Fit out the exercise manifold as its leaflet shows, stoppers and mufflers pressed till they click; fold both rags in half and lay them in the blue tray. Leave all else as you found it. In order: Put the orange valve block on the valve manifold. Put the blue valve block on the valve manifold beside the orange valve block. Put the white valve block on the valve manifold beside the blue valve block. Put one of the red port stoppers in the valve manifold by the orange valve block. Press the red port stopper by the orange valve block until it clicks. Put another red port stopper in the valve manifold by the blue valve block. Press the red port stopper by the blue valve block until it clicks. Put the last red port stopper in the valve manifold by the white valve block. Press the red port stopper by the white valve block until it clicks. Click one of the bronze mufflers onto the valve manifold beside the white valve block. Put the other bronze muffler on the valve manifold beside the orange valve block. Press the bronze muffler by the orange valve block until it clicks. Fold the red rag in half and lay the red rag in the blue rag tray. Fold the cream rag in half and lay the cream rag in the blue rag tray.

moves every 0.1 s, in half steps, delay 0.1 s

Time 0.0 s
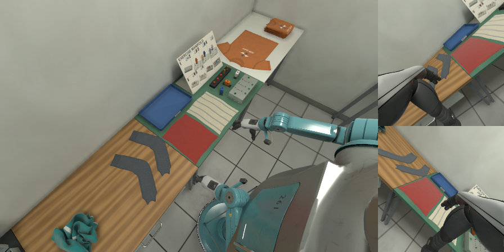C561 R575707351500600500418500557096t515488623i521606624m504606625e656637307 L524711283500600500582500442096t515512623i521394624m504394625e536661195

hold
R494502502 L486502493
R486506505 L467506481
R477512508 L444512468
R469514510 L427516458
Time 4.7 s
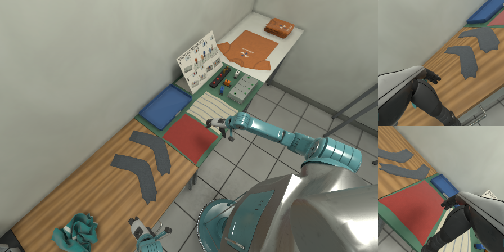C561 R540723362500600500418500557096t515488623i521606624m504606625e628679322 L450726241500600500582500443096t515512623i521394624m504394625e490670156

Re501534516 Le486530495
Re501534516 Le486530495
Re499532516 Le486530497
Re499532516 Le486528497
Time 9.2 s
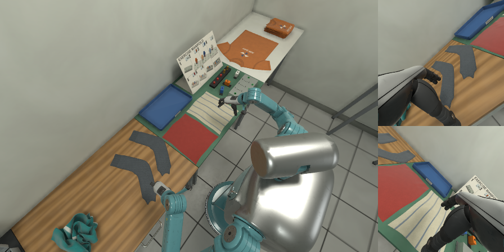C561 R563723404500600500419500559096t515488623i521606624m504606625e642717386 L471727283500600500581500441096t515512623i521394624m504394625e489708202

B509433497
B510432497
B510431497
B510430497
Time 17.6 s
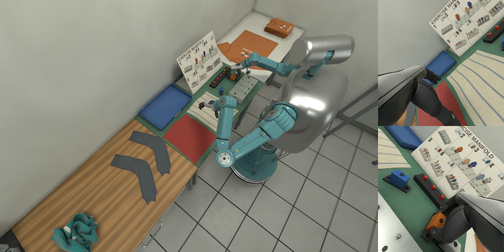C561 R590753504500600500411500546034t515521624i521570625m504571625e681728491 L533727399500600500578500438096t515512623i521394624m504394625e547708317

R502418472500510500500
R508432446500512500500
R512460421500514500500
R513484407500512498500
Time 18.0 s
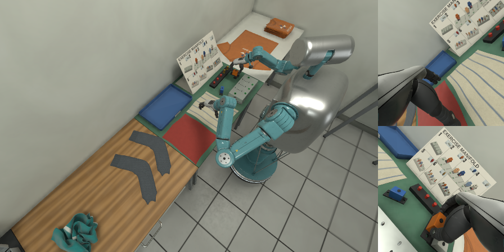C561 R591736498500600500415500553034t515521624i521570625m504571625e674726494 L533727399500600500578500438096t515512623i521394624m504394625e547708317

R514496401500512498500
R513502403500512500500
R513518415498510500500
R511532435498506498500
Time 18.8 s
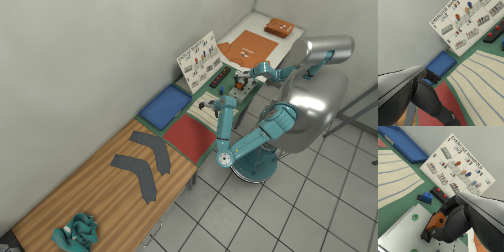C561 R595741469500600500422501563034t515521624i521570625m504571625e667734481 L533727399500600500578500438096t515512623i521394624m504394625e547708317

R500500500
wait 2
R500506500
R500512500500498500500
R502516500
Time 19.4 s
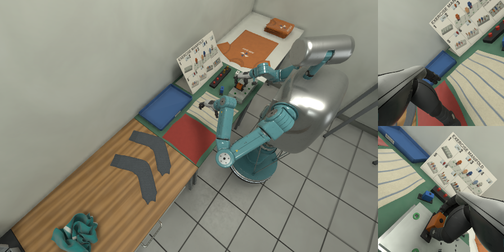C561 R595742469501600499422501563034t515521624i521570625m504571625e668734481 L533727399500600500578500438096t515512623i521394624m504394625e547708317

R502516500
R500514500
R500512500
R500508500
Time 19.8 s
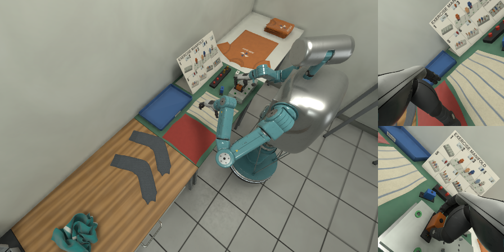C561 R595746469501600499421501562034t515521624i521570625m504571625e671735481 L533727399500600500578500438096t515512623i521394624m504394625e547708317

hold
R500504500500500500500
hold
Rt502524494i500485497m501492498
Rt500508498i500495499m500497499
R500502500t500499500i500501500m500501500
R500500500t500499500i500501500
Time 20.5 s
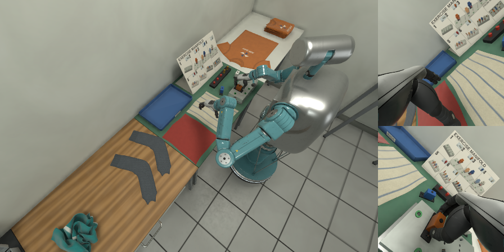C561 R595746469500600500422500562035t515520624i521571625m504571625e671735481 L533727399500600500578500438096t515512623i521394624m504394625e547708317

R500494500t500499500i500502500m500502500
R500474500t500499500i500502500m500502500
R496452500500498500500t500495500i500506500m500506500
R482440503502490500500t500489500i500511500m500510500e448478518
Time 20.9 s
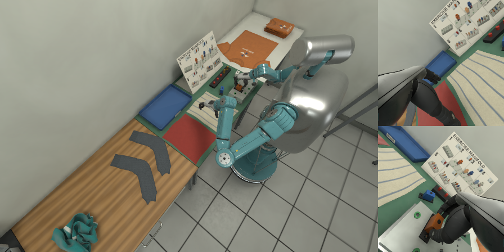C561 R595742469500600500421500562040t515518624i521573625m504573625e670735481 L533727399500600500578500438096t515512623i521394624m504394625e547708317

R467440506502480500500t500492500i500509500
R465458505504462500500
R468480504506446502500
R465492505506438502500t501500500
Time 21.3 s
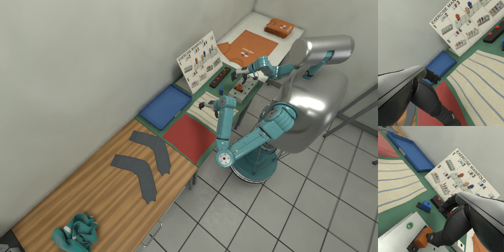C561 R589732469500600502410499544058t515510624i521583625m504583625e661730485 L533727399500600500578500438096t515512623i521394624m504394625e547708317

R461496507506436502500
R455498507506436504500
R453500506504438504500
R453500508506438502500
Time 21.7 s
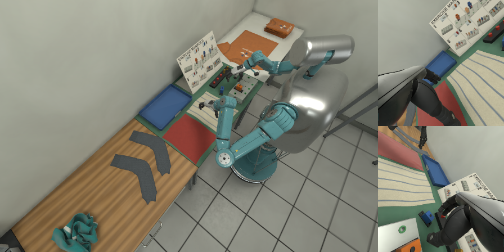C561 R580731471496600506400496499058t515510624i521583625m504583625e662725492 L533727399500600500578500438096t515512623i521394624m504394625e547708317

R453502508506436502500
R459506507506436504500
R465508505506436504500
R472516504506436502500
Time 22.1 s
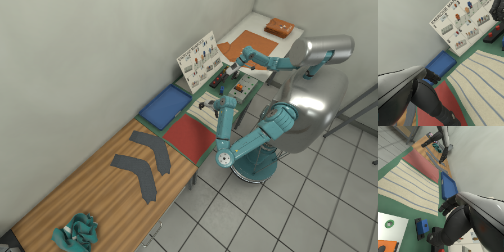C561 R571732472491599507412496453058t515510624i521583625m504583625e657719496 L533727399500600500578500438096t515512623i521394624m504394625e547708317

R476526504506438502500
R484538505506438502500
R490542503506438504500
R496542502506442504500
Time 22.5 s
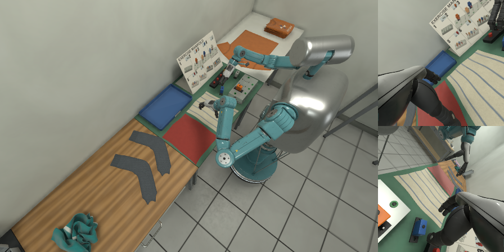C561 R566738473487599506442497418058t515510624i521583625m504583625e651715497 L533727399500600500578500438096t515512623i521394624m504394625e547708317

R500540500506448502500
R500530500506460500500
R500520500504474500500
R500510500502488500500
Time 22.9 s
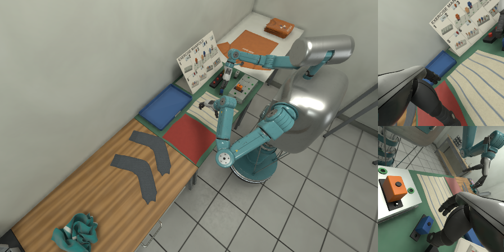C561 R566745473483598504473500404058t515510624i521583625m504583625e646713495 L533727399500600500578500438096t515512623i521394624m504394625e547708317

hold
hold
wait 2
R500510500t500506500i500495500m500495500
R500520500
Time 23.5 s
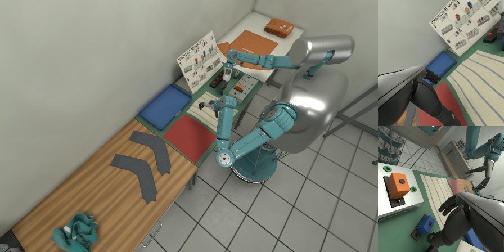C561 R566746473483598504476500403058t515510624i521583625m504583625e645713495 L533727399500600500578500438096t515512623i521394624m504394625e547708317

R500530498500498500500i500495500
R500534498t500505500i500495500m500495500
R500534498i500495500m500495500
R500530500t500504500
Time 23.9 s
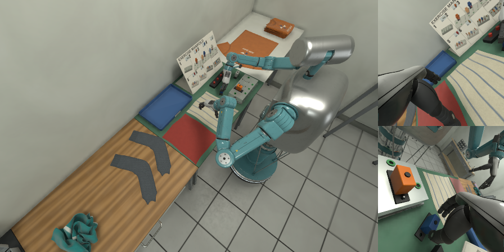C561 R566753473483598504477500403045t516517624i521576625m504576625e646715493 L533727399500600500578500438096t515512623i521394624m504394625e547708317

R500524500t500503500i500496500m500496500
R500518500t500504500i500496500m500496500
Ri500496500m500496500
Rt500504500i500498500m500499500
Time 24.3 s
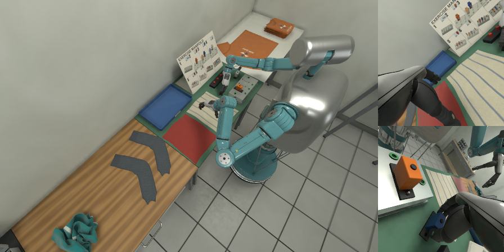C561 R566757473483598504477500403038t516519624i521572625m504572625e646716492 L533727399500600500578500438096t515512623i521394624m504394625e547708317

R500502500t501517497i500490498m500496499
Rt502528492i500483495m501492497
Rt503531490i500481494m501490496
R500498500t503532490i499479494m501488497
R500476500m500488497
R500450500498504500500
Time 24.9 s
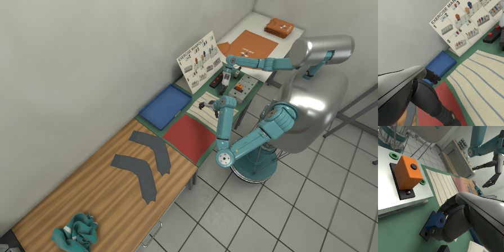C561 R566757473483598504477500403034t516522624i521571625m505571625e646716492 L533727399500600500578500438096t515512623i521394624m504394625e547708317

R500436500498526500500t503532489
R500434498500548500500
R502434498500562500500
R504436498500566500500
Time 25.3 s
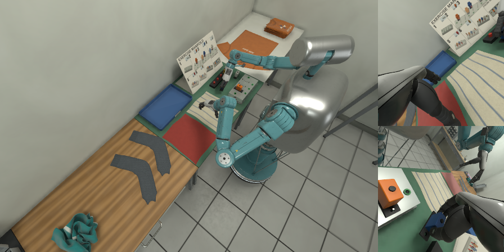C561 R566744473484598508454500411034t516522624i520571625m504571625e648715495 L533727399500600500578500438096t515512623i521394624m504394625e547708317

R516446501500566500500
R528456504498566500500
R536470505498566500500
R542482507500566500500e533522494
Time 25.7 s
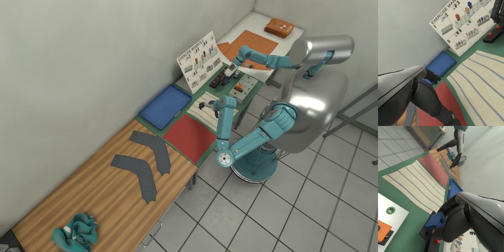C561 R570733474490598514418500443034t516522624i520571625m504571625e655716498 L533727399500600500578500438096t515512623i521394624m504394625e547708317

R550492508500566500500
R558498508498566500500
R561500511498566500500
R561500511500566500500
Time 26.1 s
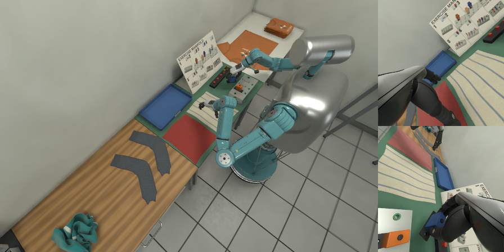C561 R582731476497599517401499488034t516522624i520571625m504571625e662720496 L533727399500600500578500438096t515512623i521394624m504394625e547708317

R563500511500566498500
R561502511500566498500
R550504508500560498500
R534504503500552498500e489458537
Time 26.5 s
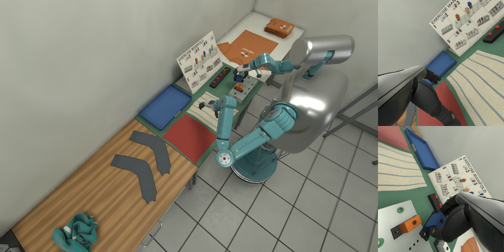C561 R595731478505599516407499536034t516522624i520571625m504571625e667725493 L533727399500600500578500438096t515512623i521394624m504394625e547708317

R530514504500544498500e496412578
R535534511500532498500e520440556
R533548509498520498500e535492515
R520546504
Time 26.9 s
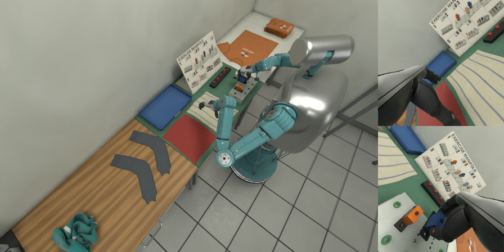C561 R602736479510599514420499561034t516522624i520571625m504571625e668715503 L533727399500600500578500438096t515512623i521394624m504394625e547708317

R506534500
R500518500
Rt501531490
hold
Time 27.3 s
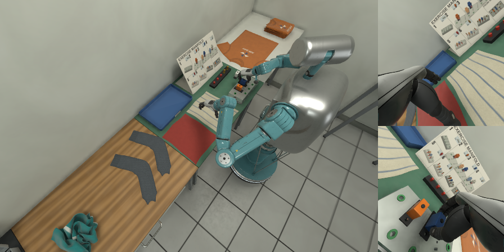C561 R604742479510599513422500562034t516522624i520571625m504571625e672717502 L533727399500600500578500438096t515512623i521394624m504394625e547708317

hold
hold
R502504500500498500500
R504510500500496500500
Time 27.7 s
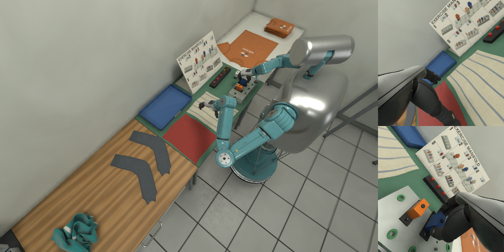C561 R604742479510599513422500562034t515522624i520571625m504571625e672717502 L533727399500600500578500438096t515512623i521394624m504394625e547708317

R502514500
R500514500
R500514500
R500514500
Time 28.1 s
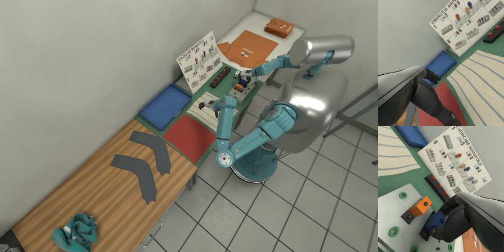C561 R604745479510599514421500561034t515522624i520571625m504571625e675717502 L533727399500600500578500438096t515512623i521394624m504394625e547708317

R500508500
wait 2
Rt501516496i500489497m500494498
R500502500t500501500i500500501m500499500
R500498500t500499500i500501500m500501500
R502492500t500499500i500502500m500502500
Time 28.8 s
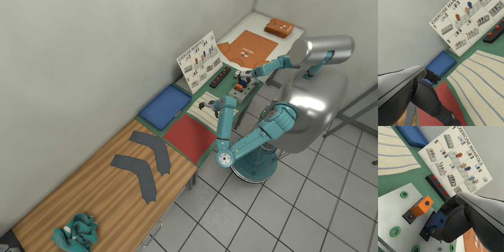C561 R604746479510599514421500561035t515521624i521571625m504571625e675717502 L533727399500600500578500438096t515512623i521394624m504394625e547708317

R500472502t500499500i500502500m500502500
R500448506500498500500t500498500i500502500m500503500
R498438520502488500500t500492500i500508500m500507500
R497440538502476500500t500490500i500510500m500510500
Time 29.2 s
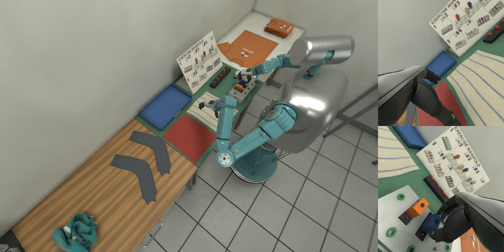C561 R604740480510599513420500560040t515519624i521574626m504574626e673716503 L533727399500600500578500438096t515512623i521394624m504394625e547708317

R498460548504458500500t500492500i500508500
R498480550506442500500t500497500m500504500e584438534
R498494558506434500500
R497500568506432500500
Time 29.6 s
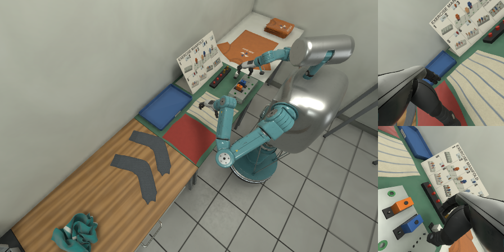C561 R604731489505598519406498535058t515510624i521583626m504583626e683705510 L533727399500600500578500438096t515512623i521394624m504394625e547708317

R497502572506432500500
R497502572506434502500
R497504566504434502500
R498510558506434502500
